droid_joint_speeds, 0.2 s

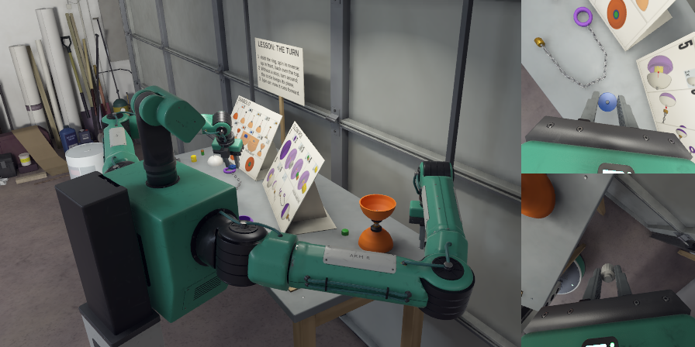R joints 80 61 -72 96 -94 101 5, 596 -405 135, -1 -1 -100, 48 -88 1, 24. L joints 107 67 -107 109 -105 81 72, 598 428 143, 30 20 -93, 49 -87 -3, 33. Torso joints 600. Base. Camera -428 -896 871, 60 68 -42, 73 -68 -7

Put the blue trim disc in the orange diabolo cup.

[0.00, 0.00, 0.00, 0.00, 0.00, 0.00, 0.00, 0.86, 0.08, -0.34, 0.10, 0.26, 0.11, 0.24, 0.49, 0.78, -0.002, 0.000, 0.000, 0.00]
